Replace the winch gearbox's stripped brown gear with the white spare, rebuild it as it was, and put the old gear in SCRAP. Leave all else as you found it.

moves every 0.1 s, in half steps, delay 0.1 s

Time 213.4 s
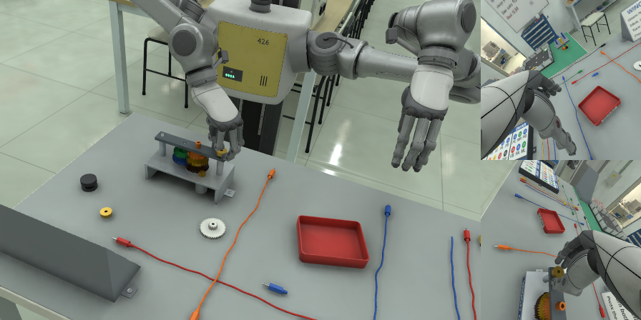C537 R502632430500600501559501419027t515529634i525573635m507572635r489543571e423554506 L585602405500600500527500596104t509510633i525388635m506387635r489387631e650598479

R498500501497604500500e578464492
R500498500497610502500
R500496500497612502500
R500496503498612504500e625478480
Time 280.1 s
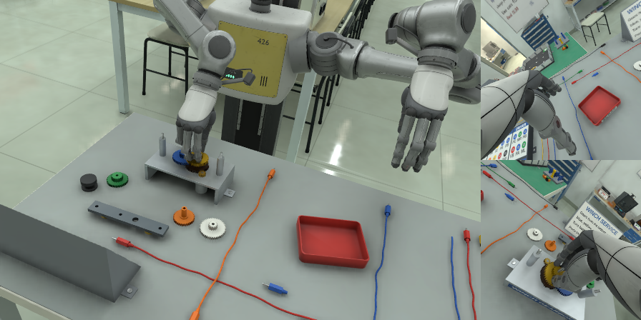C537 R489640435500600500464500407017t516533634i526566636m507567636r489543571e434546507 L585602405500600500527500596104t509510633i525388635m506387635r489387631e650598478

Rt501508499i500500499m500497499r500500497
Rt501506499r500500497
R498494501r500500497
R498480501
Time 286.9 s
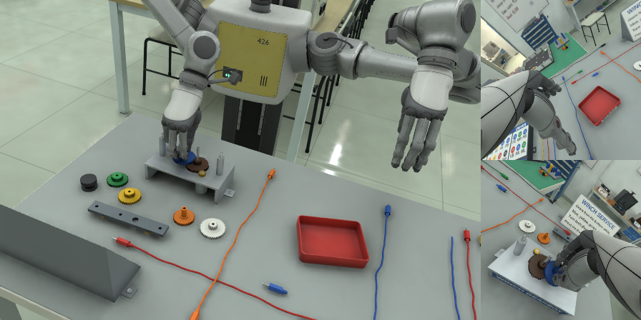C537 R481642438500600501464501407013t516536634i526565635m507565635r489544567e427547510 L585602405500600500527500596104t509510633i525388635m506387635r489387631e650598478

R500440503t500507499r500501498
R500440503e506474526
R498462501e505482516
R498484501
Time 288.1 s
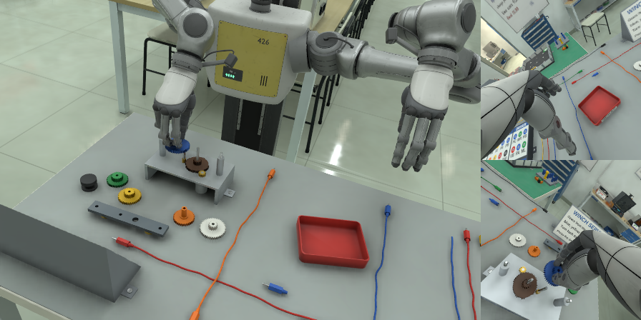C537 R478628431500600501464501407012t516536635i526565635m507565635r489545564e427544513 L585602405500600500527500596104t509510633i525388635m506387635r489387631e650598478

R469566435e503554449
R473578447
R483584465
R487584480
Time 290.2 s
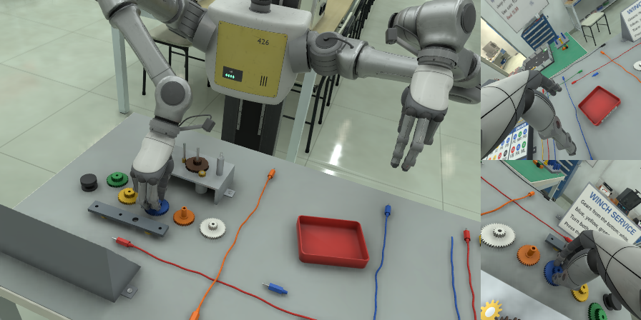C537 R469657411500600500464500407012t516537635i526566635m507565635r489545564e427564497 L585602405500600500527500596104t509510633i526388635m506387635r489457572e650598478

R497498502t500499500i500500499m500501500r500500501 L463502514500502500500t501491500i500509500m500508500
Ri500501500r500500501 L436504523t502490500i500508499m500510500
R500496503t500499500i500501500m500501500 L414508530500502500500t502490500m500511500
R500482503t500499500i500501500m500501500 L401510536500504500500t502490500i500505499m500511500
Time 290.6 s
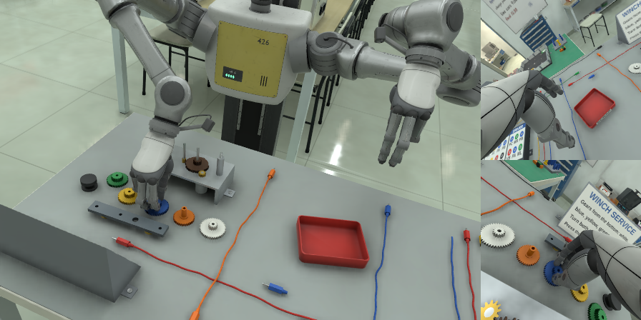C537 R469657411500600500464500407014t516536635i526566635m507566635r489545564e427564497 L580602406500600500528500596090t510501634i526397637m506394635r489457571e647599475

R495462504t499497500i500503500m500503500 L399510537t502490500i500507500m500511500
R480442511t499492500i500507500m500507500r500499502 L399510537500504500500t502489500i500510500m500511500
R459434520t499493499i500507500r500499504 L399512537t502490500i500511500m500511500
R436436528i499504500r500499505e461466551 L398514535500502500500t502490500i500511500m500511500
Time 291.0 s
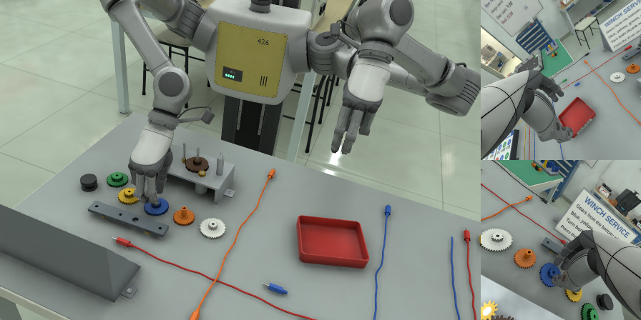C537 R467651412500600500464500407022t515532635i526570635m507570635r489544565e426560500 L557605413500600500530500595063t512487634i526406635m506410635r489457571e637600465

R418446535i499500500r500500504e452472559 L398514535500502500500t501491500i500511500m500511500e431500455
R407456538e444480562 L398516535500504500500t501492500i500511500m500510500e437482466
R403464541 L401516536t501492500i500511500m500510500e437482469
R401470543r500500501 L402518534t501492500i500510500m500505500e427492466
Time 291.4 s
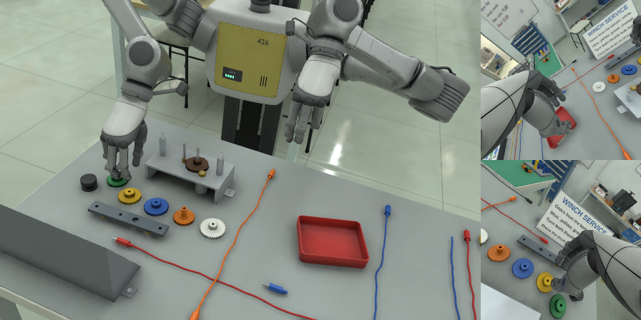C537 R452639418500600499464500407030t515528634i525574635m507574635r489544570e415554513 L536609420501600500532500595037t514475634i526421635m506424635r489457571e623599456

R403474541 L401520536500504503500t500498500i500504500m500504500e425490470
R403482541e436520561 L401524536t500497500i500504500e425482476
R407490541e434534558 L404524533t500497499m500503499e420488477
R425500531 L404530533500502500500t501484496i499508498m500508497r500499498
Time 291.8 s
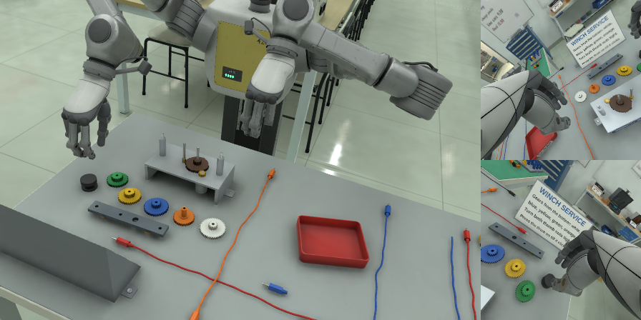C537 R431634426501600499464500407030t515528634i525573635m507574635r489544571e402554527 L516613427500600500534500594024t515470634i526429635m506430635r489457571e608595450

R452508520 L406534533500504500500t500499500i500501500m501500500r500499500
R480508511 L417542530t500494499i500504499m500502499r500500499
L429546526t499507502i501496501m500496502r500500501
R504496502 L451544519498502501500i500497501
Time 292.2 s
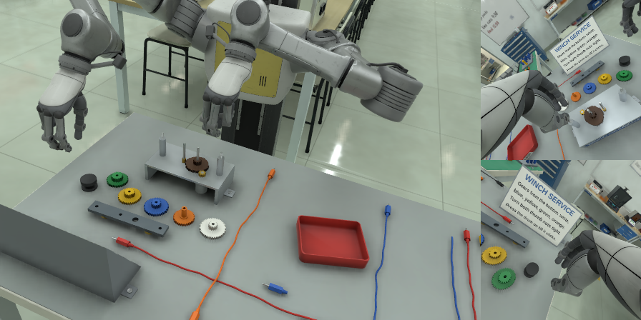C537 R419636431501600500464500407030t515528634i525573635m507574635r489544571e394558534 L496621433501600500535500594013t516463633i525434635m507434634r489456571e590596446

L476534511r500500501
L494518505501502502500
L501506502
hold
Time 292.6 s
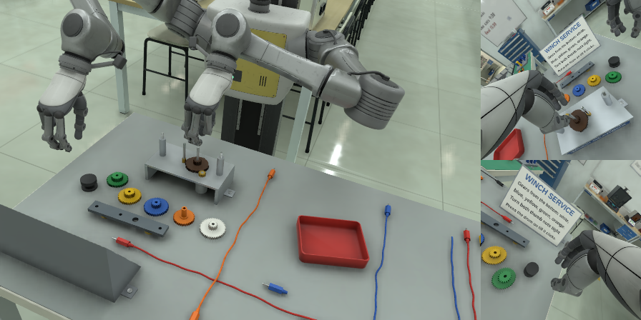C537 R419635431500600500464500407030t515528634i525573635m507574635r489544571e394558534 L488628436501600500536500593020t516467634i525431636m507432636r489456571e583601444

R501498502
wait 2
R503498500 L504498502
L506498501
R506496501
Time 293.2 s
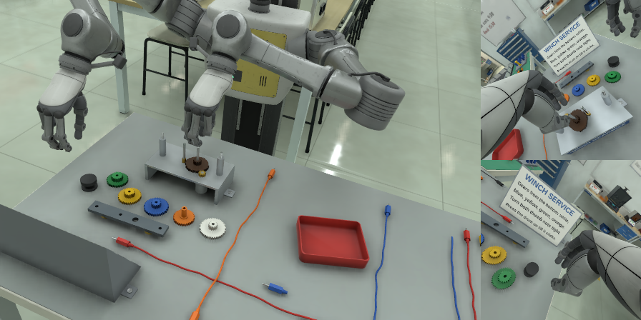C537 R419635431500600500464500407030t515528634i525573635m507574635r489544571e394558534 L488628435500600500537500593020t516467634i525431636m507432636r489456571e583601444

R504496502
hold
hold
L503516500498500501500
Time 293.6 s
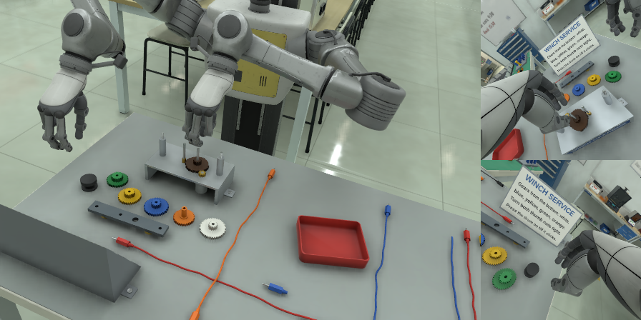C537 R420635431500600500464500407030t515528634i525573635m507574635r489544571e394558534 L489628435500600500537500593020t516467634i525431636m507432636r489456571e584601444

L503536500
L501554502
L501560502
L501556502
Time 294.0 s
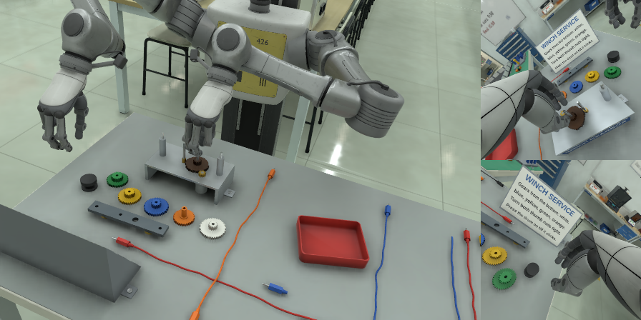C537 R420635431500600500464500407030t515528634i525573635m507574635r489544571e394558534 L489635435500600500536500593020t516467634i525431636m507432636r489456571e585605444

L501544502
L501524502
hold
hold
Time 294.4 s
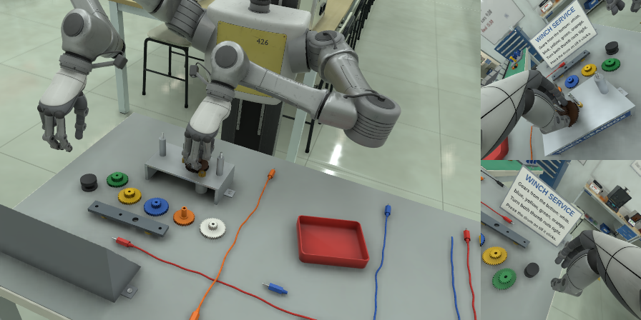C537 R420635431500600500464500407030t515528634i525573635m507574635r489544571e394558534 L489644435500600500536500593020t516467634i525431636m507432636r489456571e585612444

L501500502
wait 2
Lt500497500i500504500m500504500
Lt501495500i500506500m500505500
L501498502i500506500m500506500
Lt501496500i500506499m500506499
Lt500501500i500502500m500506500
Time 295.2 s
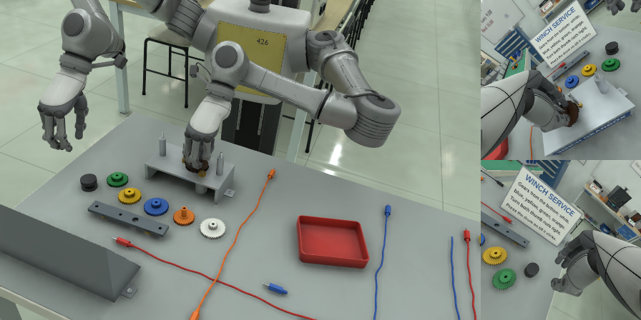C537 R420635431500600500464500407030t515528634i525573635m507574635r489544571e394558534 L489644435500600500536500593013t516464634i526435636m507436636r489456571e585612444

Lt500499500m500501500
Lt501494498i499503499m500501499r500500499
Lt501492498i499504498r500500497
Lt501494499i500504499m500502499
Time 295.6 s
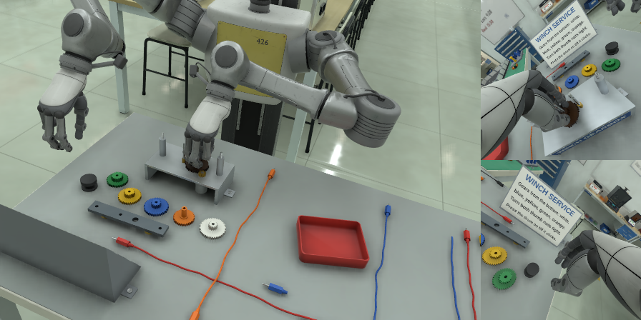C537 R420635431500600500464500407030t515528634i525573635m507574635r489544571e394558534 L489644435500600500536500593011t516465635i526437636m507439636r489456571e585612444

L501494502r500500497
L501480502r500500497e500484500
L501464502i499504499r500499497
L502454503
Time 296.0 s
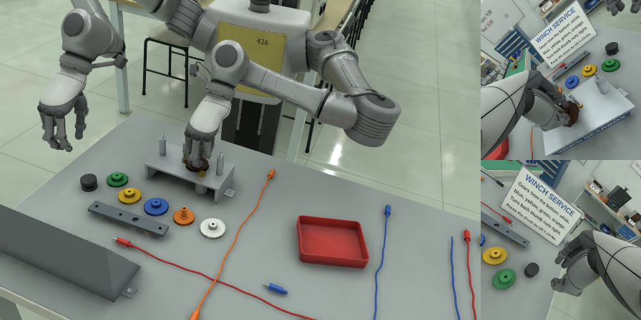C537 R420635431500600500464500407030t515528634i525573635m507574635r489544571e394558534 L489643435500600500537500593010t516464635i526437636m507439636r489456567e585610444

L502452503
L501450502
R501498502 L501454502
L501470502
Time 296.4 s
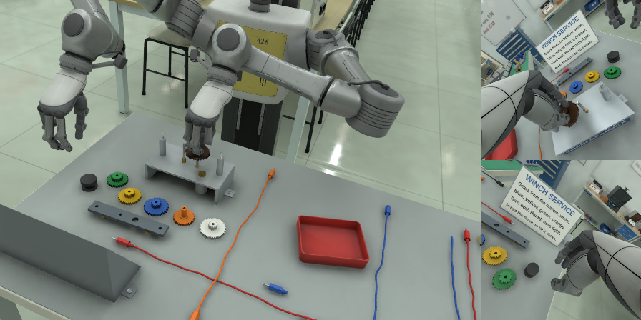C537 R420635431500600500464500407030t515528634i525573635m507574635r489544571e394558534 L489634435500600500537500593010t516464635i526437636m507439636r489455565e584604444

hold
hold
hold
L499492486t501494498
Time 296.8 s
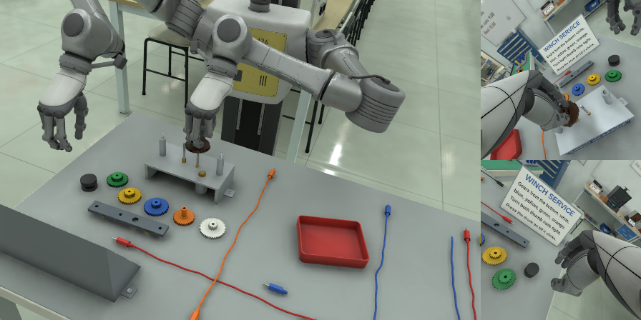C537 R420635431500600500464500407030t515528634i525573635m507574635r489544571e394558534 L489630435500600500537500593010t516464635i526437636m507439636r489455565e584602444

L498486468r500500499
L508484440
L528484419i499505498
L554486417500500500500m500503498
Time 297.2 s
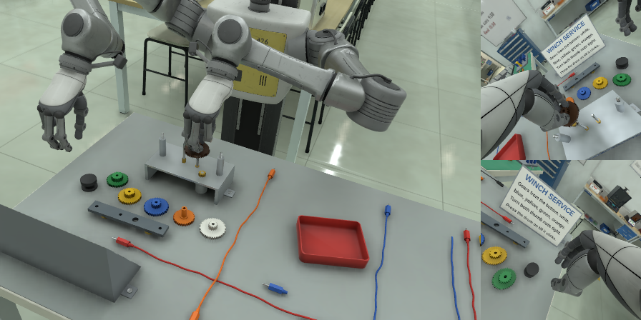C537 R420635431500600500464500407030t515528634i525573635m507574635r489544571e394558534 L489628426500600500537500593009t516463634i526437636m507439636r489455564e585602444

L574490423e566500509
L589492435m500502499
L595492445
L598494453
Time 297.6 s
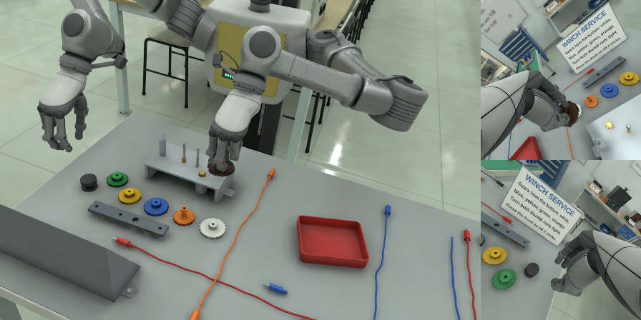C537 R420635431500600500464500407030t515528634i525573635m507574635r489544571e394558534 L502626412500600500537499593009t516464634i526438636m507439635r489455564e597602446

L599496454
L600498459
L602498465
L605500468e574498536
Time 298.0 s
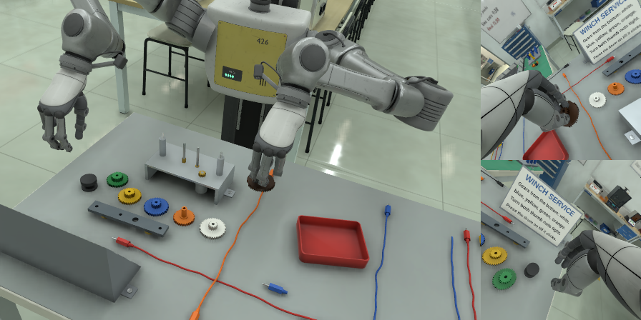C537 R420635431500600500464500407030t515528634i525573635m507574635r489544571e394558534 L526626401500600500537500593009t516464634i526438636m507439635r489455564e614603451

L605502468
L604502471
L604502474
L604504474
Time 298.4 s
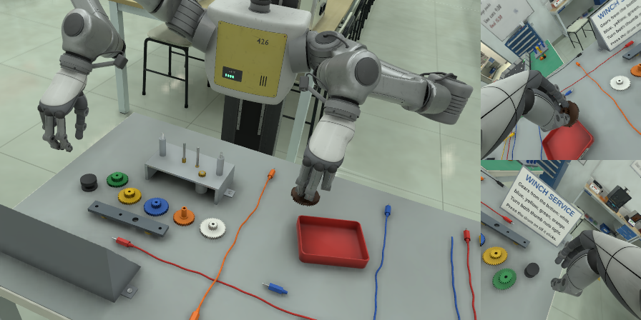C537 R420635431500600500464500407030t515528634i525573635m507574635r489544571e394558534 L548626395500600500537500593009t516464634i526438636m507439635r489455564e630603460

L604506476
L605508478
L598510481
L576514486e533498532
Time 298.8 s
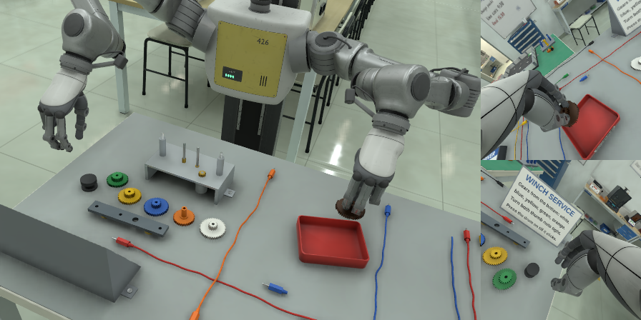C537 R420635431500600500464500407030t515528634i525573635m507574635r489544571e394558534 L569628390500600500537500593009t516464634i526438636m507439635r489455564e642603469

L548516493e519496521
L523510497
hold
hold
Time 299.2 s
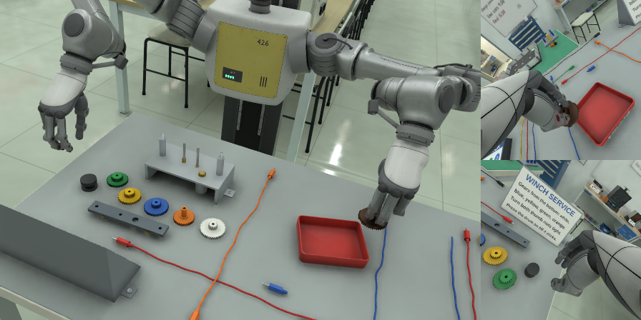C537 R420635431500600500464500407030t515528634i525573635m507574635r489544571e394559534 L579631388500600500537500593009t516464634i526438636m507439635r489455564e647602475

hold
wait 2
L495498504
hold
hold
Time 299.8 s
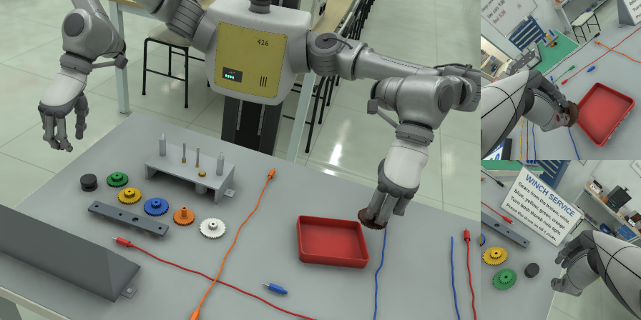C537 R420635430500600500464500407030t515528634i525573635m507574635r489544571e394559534 L578631388500600500537500593009t516464634i526438636m507439635r489455564e647602475

hold
R519500495t500503500i500497500m500496500
R540500486t501504500i500496500m500495500
R567502475t501504500e537488447
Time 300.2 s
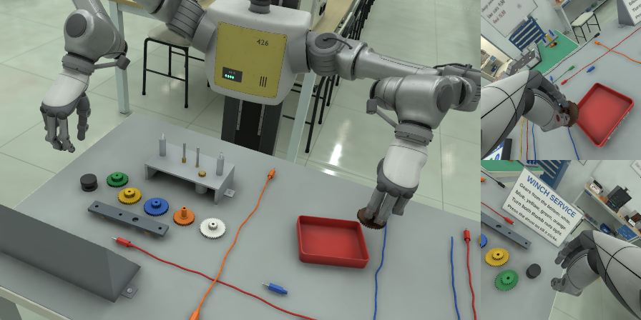C537 R423635430500600500464500407027t515529634i525572635m507572636r489544571e395558533 L578631388500600500537500593009t516464634i526438636m507439635r489455564e647602475

R588502466t500504499i500499500m500498499r500500499e552486433
R601504460t500499500m500499500r500499500e560490424
R601506460t500499500m500499500r500499500e564496426 L500498503
R601506460t500503499i500498499m500497499r500500499e568500428
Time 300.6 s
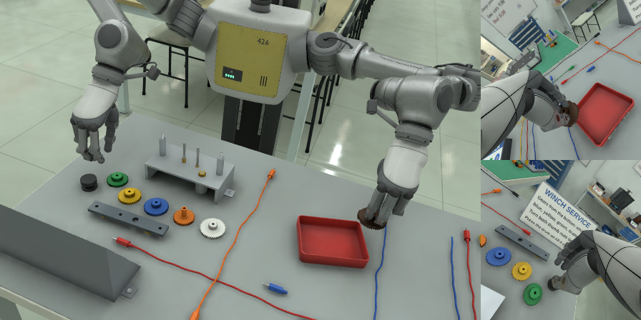C537 R441636422500600500463500407021t516532634i525570635m507569635r489543571e404556521 L578631388500600500537500593009t516464634i526438636m507439635r489455564e647601475

R603506462t500504499r500500497e571504431
R603508462t500498500i500501500m500501500r500501501e573508432
R601508460t500501500i500500501m500501500r500500501e576510435
R600510462t500502500m500499500r500501498e580516437
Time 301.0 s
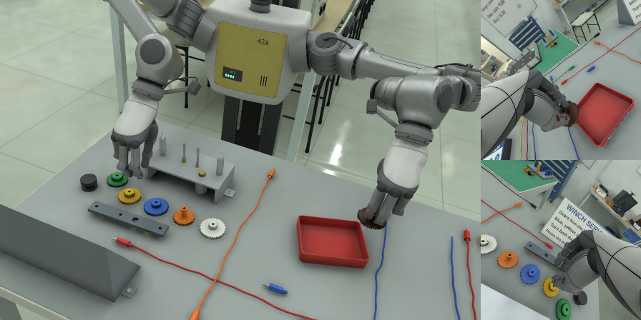C537 R463638414500600500463500407019t516533633i525569635m507567635r489543570e419556508 L578631388500600500537500593009t516464634i526438636m507439635r489455564e647601475

R601512463t500503500i500499500m500499500r500500497e584520441 Lt502493498r500499499
R600516462t500502500i500498499m500499500r500500497e585526443
R600518462t499497501i500501500m500503501r500500503e587530446
R597524464e585536450
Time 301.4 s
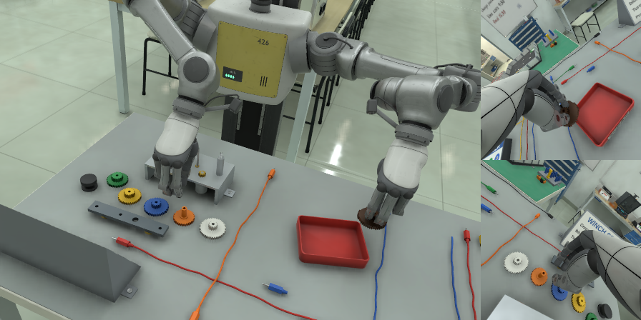C537 R481641406500600500463500407015t516536633i525568635m507566634r489544568e436559496 L578631388500600500537500593009t516464634i526438636m507439635r489454564e647601475

R589530468i500501501r500500503e581542454
R565534476
R537532486
R513518494
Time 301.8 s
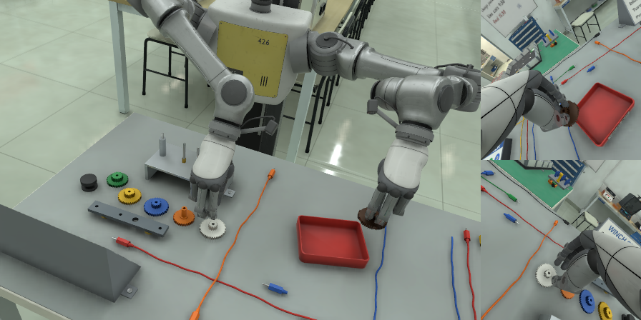C537 R501648399500600500464500407020t516532634i525569636m507569635r489544571e452566487 L578631388500600500537500593009t516464634i526438636m507439635r489454563e647601475

hold
hold
hold
hold
hold
